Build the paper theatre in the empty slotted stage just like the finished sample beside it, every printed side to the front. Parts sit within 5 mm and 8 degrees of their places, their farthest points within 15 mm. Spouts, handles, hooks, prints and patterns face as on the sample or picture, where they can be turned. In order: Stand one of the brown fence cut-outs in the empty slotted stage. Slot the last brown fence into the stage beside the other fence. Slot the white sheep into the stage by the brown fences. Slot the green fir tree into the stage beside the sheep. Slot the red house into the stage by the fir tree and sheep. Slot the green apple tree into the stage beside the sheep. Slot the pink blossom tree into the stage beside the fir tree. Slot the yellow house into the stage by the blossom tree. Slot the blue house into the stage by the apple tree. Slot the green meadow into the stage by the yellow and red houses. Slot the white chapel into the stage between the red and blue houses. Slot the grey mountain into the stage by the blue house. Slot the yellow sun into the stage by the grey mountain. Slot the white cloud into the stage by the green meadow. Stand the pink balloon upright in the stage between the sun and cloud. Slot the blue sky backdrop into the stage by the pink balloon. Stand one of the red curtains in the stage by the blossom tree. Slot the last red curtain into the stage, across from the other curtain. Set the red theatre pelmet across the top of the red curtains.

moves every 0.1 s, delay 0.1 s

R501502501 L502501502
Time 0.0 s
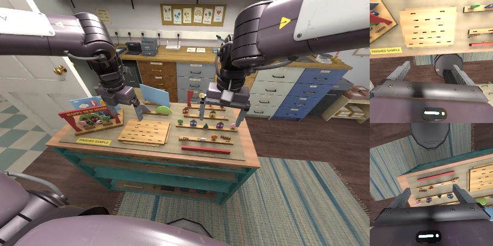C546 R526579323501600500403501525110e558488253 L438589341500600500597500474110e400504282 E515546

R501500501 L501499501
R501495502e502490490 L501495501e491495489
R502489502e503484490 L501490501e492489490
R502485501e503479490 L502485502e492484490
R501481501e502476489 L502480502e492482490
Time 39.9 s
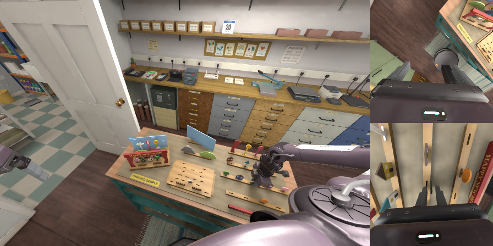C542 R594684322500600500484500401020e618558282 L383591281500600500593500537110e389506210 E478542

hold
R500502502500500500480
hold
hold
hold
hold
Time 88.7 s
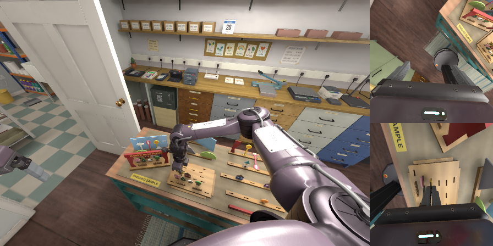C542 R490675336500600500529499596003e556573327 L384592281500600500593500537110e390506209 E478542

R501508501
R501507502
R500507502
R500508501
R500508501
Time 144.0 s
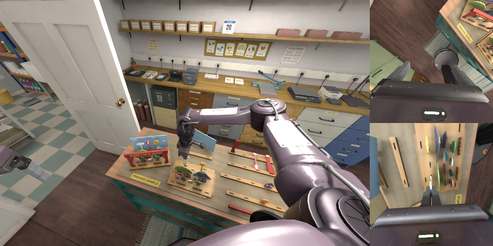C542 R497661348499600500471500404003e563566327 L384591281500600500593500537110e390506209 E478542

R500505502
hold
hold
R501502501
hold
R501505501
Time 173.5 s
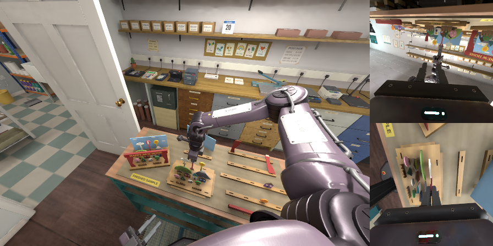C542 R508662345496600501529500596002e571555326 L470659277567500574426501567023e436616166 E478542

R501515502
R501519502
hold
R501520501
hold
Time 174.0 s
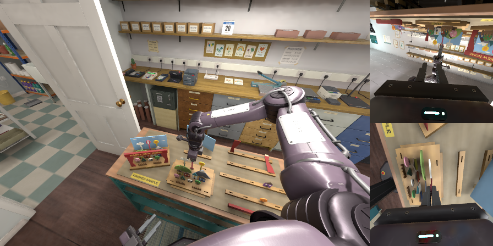C542 R508662347496600501529500596003e570555328 L470659278567500574426501567023e436617168 E478542

hold
R503511501
R503503501e502494499
R502499501
R501496500
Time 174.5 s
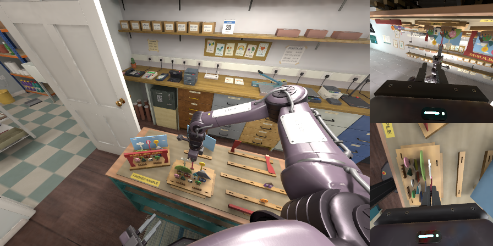C542 R508662345496600501529501596002e571554325 L470659277567500574426501567023e437617166 E478542

R501495499
hold
R500501501
R500502502499501500500
hold
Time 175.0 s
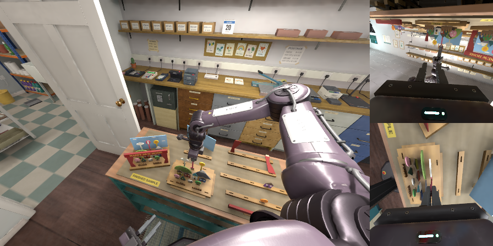C542 R508660345496600501530500595002e572553326 L470659276567500574426501567023e436616166 E478542

hold
R501503501
R502504501
R502506501
R501507502
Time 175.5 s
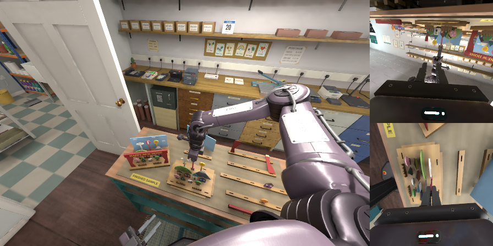C542 R509661344496600500530501595002e572553326 L470659276567500574426501567023e436616166 E478542

R500507502
R500507502
R500508502
R501509501
R501510501
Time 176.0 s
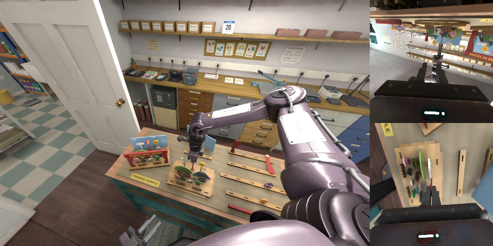C542 R509664345496600501530501595002e571555326 L470659276567500574426501567023e436616166 E478542

R500511501
R500509502
hold
hold
hold
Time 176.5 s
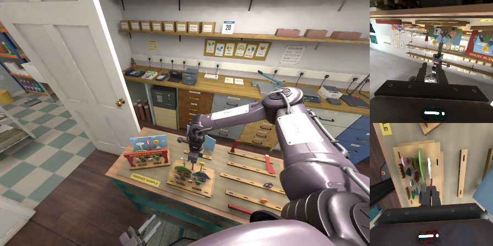C542 R509666345496600501530501595002e570556327 L470659277567500574426501567023e436617166 E478542

R500506502500500500511
hold
hold
hold
hold
hold
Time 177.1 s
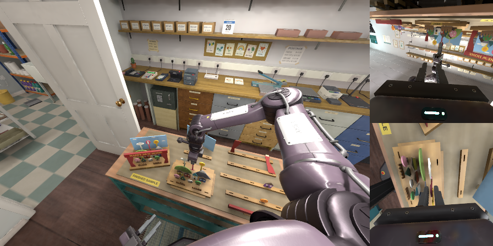C542 R509667345497600501530501595013e570556326 L470659277567500574426501567023e436616166 E478542

R501499500
R501494501
R501487502
R501478504
R502477509500501500500
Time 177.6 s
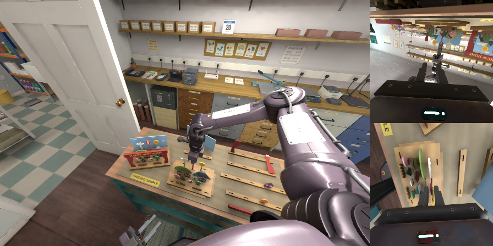C542 R509662345496600501530500595013e572553325 L470659276567500574426501567023e436616166 E478542

R504483517500504500500
R508492528500506499507
R511499540500508499500
R513502549500509499500
R515503555500510498500e480499506
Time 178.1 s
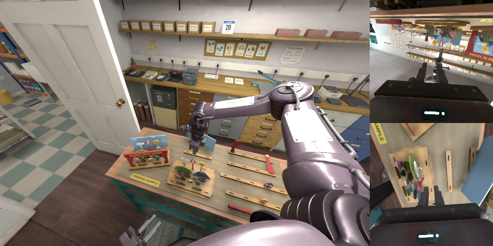C542 R513655359497600502540500592015e570552326 L470659277567500574426501567023e436616166 E478542

R516503558500510498500e474500507
R516502558500510499500
R516502554501510499500
R514503548501509498500
R511504538501507499500e468517503
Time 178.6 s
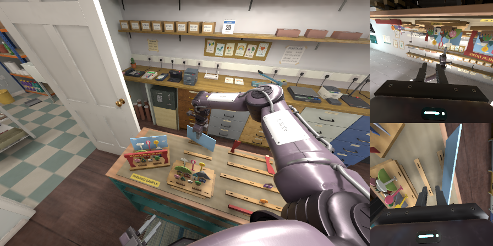C542 R521655388500600502556498583020e551558329 L470659276567500574426501567023e436617166 E478542

R507505527501505499500e475515500 Le499498495
R505508517500504499500e483508498
R502508509e493502500
R502506505
hold
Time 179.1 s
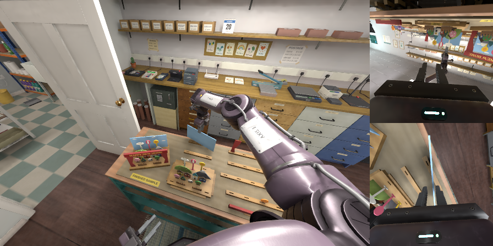C542 R524656397502600502562498578020e542564328 L470658276567500574426501567023e437616165 E478542

hold
hold
R500503505500500500500
hold
R501505505
R502508506
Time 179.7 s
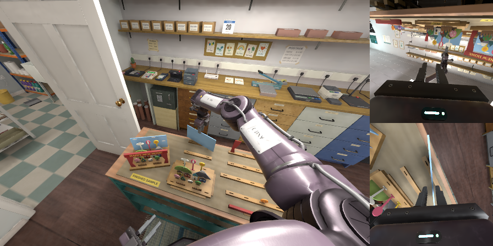C542 R524657397502600502562497578020e541565328 L470659276567500574426501567023e437616166 E478542

R502513507
R501517507
R501518506
R500516506
R500512506
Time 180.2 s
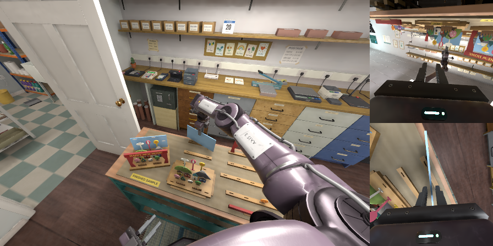C542 R524664398502600502562497578020e537572327 L470659276567500574426501567023e437616165 E478542

R500508506501500500500
hold
hold
R500504505
R500504505499500500480
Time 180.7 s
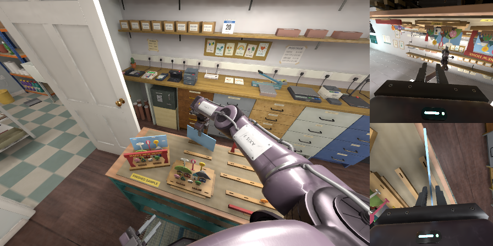C542 R524665398502600503562496578020e537572327 L470659276567500574426501567023e437616166 E478542

hold
hold
hold
hold
hold
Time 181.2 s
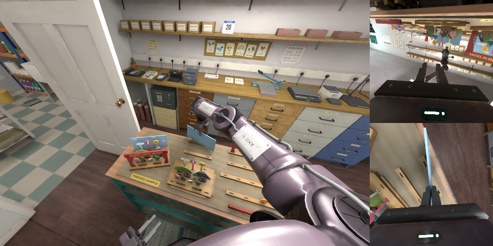C542 R525665398502600503562497579003e536573327 L470659276567500574426501567023e437616166 E478542

hold
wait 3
R499503507
hold
hold
hold
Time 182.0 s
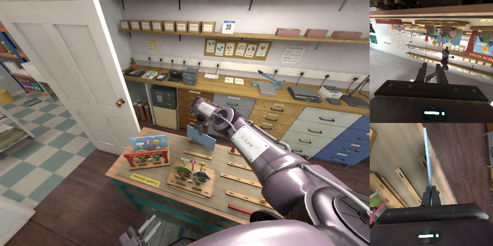C542 R524665399502600503562497579003e536573326 L470659276567500574426501567023e437616165 E478542

R500499506
R500493506
R500484505500502500500
R500479504500505500500
R500483505499513500500
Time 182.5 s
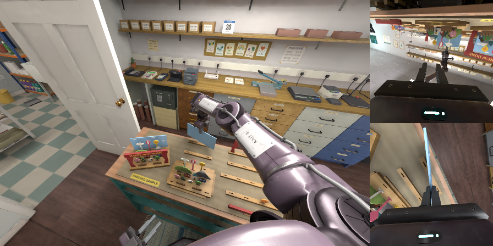C542 R524658399502600503565496576003e539567328 L470659276567500574426501567023e437616165 E478542

R500494504499522500500
R499501504500533500500
R500502506500541500500e490502498
R500503505499545500500e489501498
R500503504499546500500e496496499
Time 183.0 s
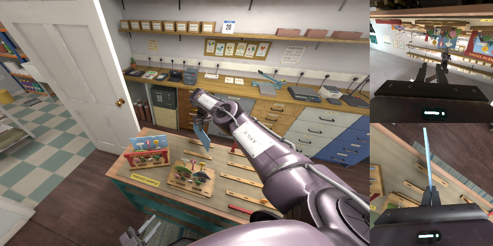C542 R524655398503600501598497521003e535569327 L470659276567500574426501567023e437616165 E478542

R499503500500547500500e506490503
R498504494500546500500
R495504486499540501500
R493502480499533501500
R492498478500530501500
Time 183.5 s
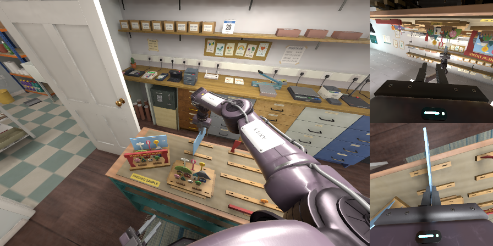C542 R523656390502600498583497444003e547566328 L470659276567500574426501567023e437616165 E478542

R491500468500534501500
R489501459500538501500e548498494
R487501454501540501500e543500491
R486503449500542501500e535504490
R486503450500542501500e523503493
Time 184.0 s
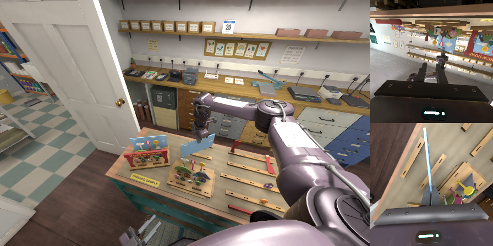C542 R516655367500600500524500403003e571567325 L470659276567500574426501567023e436616166 E478542

R488502457500540500500e514491496
R491504467499534500500e506487499
R494505479499523500500e502490500
R497507489499512500500e499496501
R499508497499505500500e500498500
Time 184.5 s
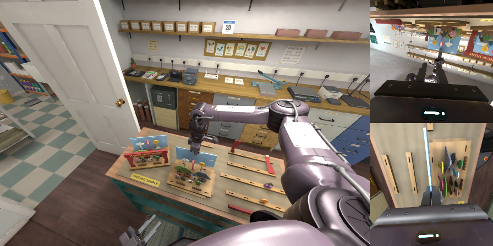C542 R512656351500600501472501404003e576563324 L470659276567500574426501567023e437616166 E478542

R500507500
hold
hold
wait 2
R501502502
R501502501
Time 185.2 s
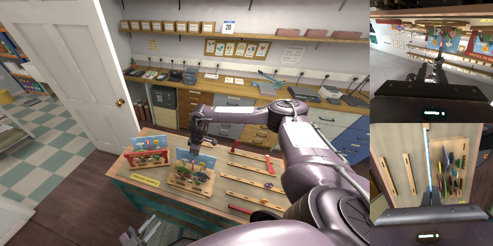C542 R512657351500600500471500404003e575564324 L470659276567500574426501567023e437616166 E478542

hold
hold
R500504501
R501507501
R501508502
R500507502
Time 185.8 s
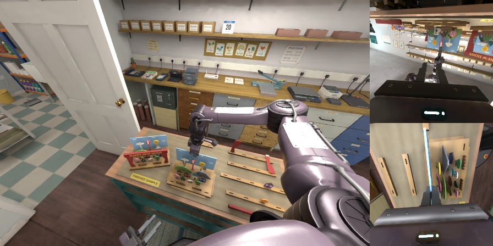C542 R512659350500600500471500404003e575565324 L470659276567500574426501567023e437616166 E478542

R500507502
R500507502
R501507502
R501509501500500501500
R501512501
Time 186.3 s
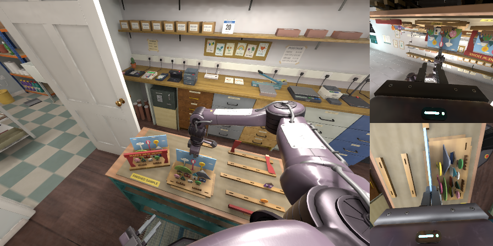C542 R512661351500600500470500404003e575566324 L470659276567500574426501567023e437616166 E478542

R501513501
R501513502
R501511502
hold
hold
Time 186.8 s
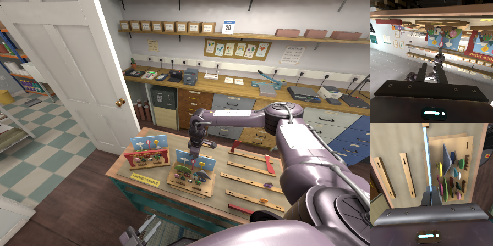C542 R512663351500600500471500404003e574567325 L470659277567500574426501567023e436617167 E478542

R501511501
R501513501
hold
hold
R502510501499500500510
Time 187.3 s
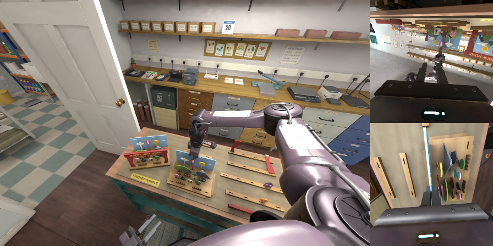C542 R512664351500600501470500404003e574567325 L470659277567500574426501567023e436617167 E478542

hold
hold
hold
hold
hold
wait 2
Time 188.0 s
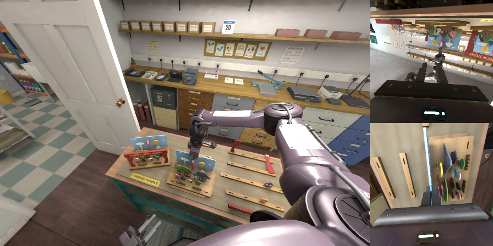C542 R512665351500600500470500404011e574567325 L470659277567500574426501567023e436617167 E478542

hold
hold
R500498500
R500493501
R501486502
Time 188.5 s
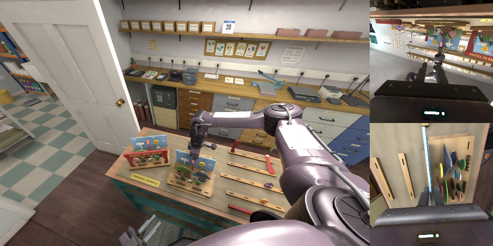C542 R512664350500600500471500404013e574567324 L470658276567500574426501567023e437616166 E478542

R502479502500500500500
R507480502500497500500
R516489501500493500500
R529497501500488500537
R543501500500483500500
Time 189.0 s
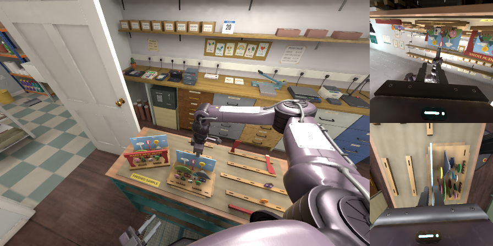C542 R519655350500600501481500402013e583563321 L470659276567500574426501567023e437616166 E478542

R554503500499479500500e537491478
R560503500499478500500e539491473
R562502500500478500500e539491469
R563502499500478500500
R562502499500478500500
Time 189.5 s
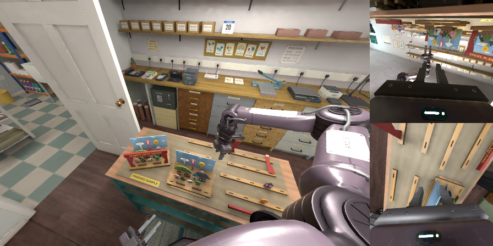C542 R552655349499600500522500402050e603559305 L470659276567500574426501567023e436616166 E478542

R563503500500478500500
R564502500500477500500
R564502500500477499500
R564504500500478499500
R563508500500478500500
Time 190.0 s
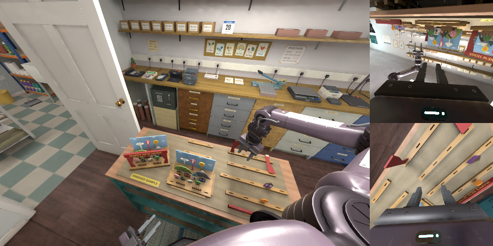C542 R587656348499600500561501420050e614559289 L469659277567500574426501567023e436617166 E478542

R563514499500477500500
R564522499500477499500
R562530500500478499500
R558535501500478500500
R551537500500480500500
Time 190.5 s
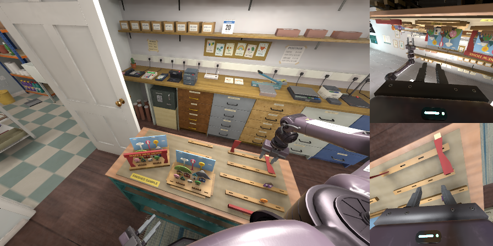C542 R621668347499600500588501453050e615560288 L469659277567500574426501567023e435617166 E478542

R538537501500484500500
R524534501500489500500
R513529501500495499500
R505521502
R502512502500500500500
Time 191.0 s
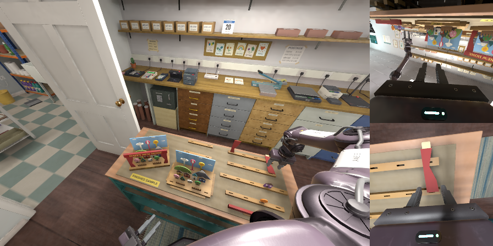C542 R633683346500600500595500469050e609567296 L469659276567500574426501567023e435616166 E478542

R502506502
hold
hold
hold
R502507501501500500500
R502512501501499500500
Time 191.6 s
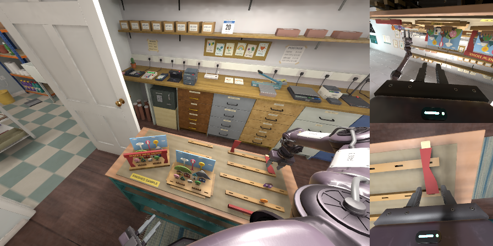C542 R633685346499600500595501469050e609567297 L469659276567500574426501567023e436616166 E478542

R502514501
R501513502
R502512502
R502511503
R502509502
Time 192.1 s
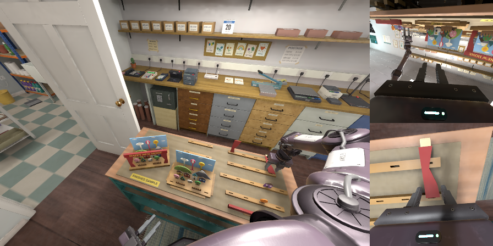C542 R633690346500600501595501470050e607571299 L469659276567500574426501567023e436617166 E478542

R501507502
R502505502
R502504502
hold
R502503502500500500460
R502503502500500500460
R502503502500500500460
hold
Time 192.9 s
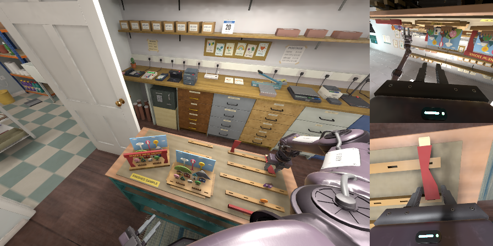C542 R633692346499600501595501470050e606572299 L469659276567500574426501567023e436616166 E478542

hold
R501503502499500500463
hold
hold
hold
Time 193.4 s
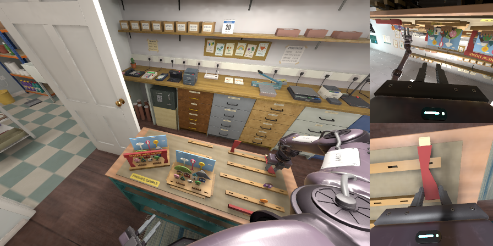C542 R633691346500600501596501470036e606572299 L469659277567500574426501567023e436616166 E478542

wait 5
R503504502
hold
R503504502500501500500
hold
R502504502
hold
R501500502
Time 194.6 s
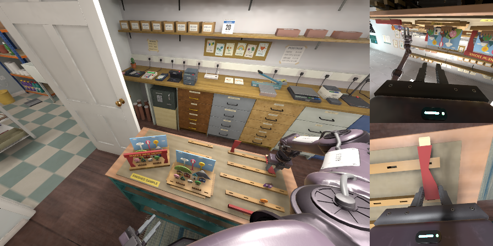C542 R634692346499600501595501470036e606572299 L469659277567500574426501567023e436617166 E478542

R501494502
R500481502
R497469500 L500501501500500500503
R488462496 L500501501501500501500
R478460492 L501502502502500503500
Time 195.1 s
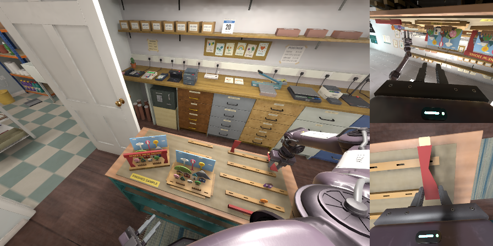C542 R631678345500600501595501470036e613563291 L469659276567500574426500567023e435616166 E478542

R465461487 L502502503506500508500
R455465483e517489455 L503501505511500513500
R449477480e513495462 L505501506516500517500
R445489479e508497472 L505502507519499521500
R444498478e505498482 L506502508520499524500
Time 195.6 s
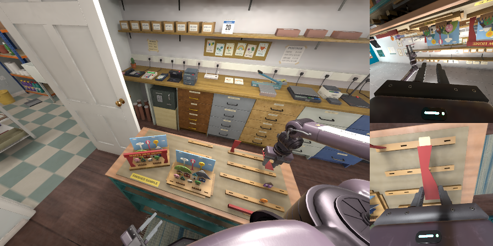C542 R606661335500600501595500470036e620558274 L471659279567500574431464563026e433617167 E478542

R444502478e503499489 L506502508521500524500
R445503478e501499494 L506502507522500524500
R445502478e500500501 L506502507522500524500
R444502477499500500500e498501509 L506502507521500524500
R444502477e495503517 L506502507521499525500
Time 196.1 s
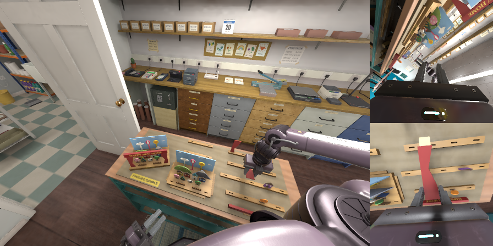C542 R574661321500600501595500470036e619558276 L474659282567500575459416536026e429617169 E478542

R445502479 L506502507521499524500
R445502478 L506502507520500523500
R444502477499499501500 L505502507517500519500
R444502478499497500500 L504501505513500515500
R445502478500490500500e461508554 L502502503507500509500
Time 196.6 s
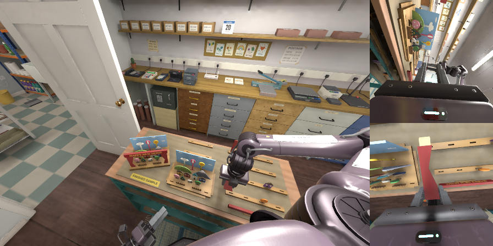C542 R543661308501600500596500472036e609562298 L477659285566500575496400503026e426617171 E478542

R445502477500480500500 L501502502503500504500
R445502478499469500500
R445502478499460501500
R447501479500456501500e422502540 L501501502500500500500
R451501480500456500500e417496532
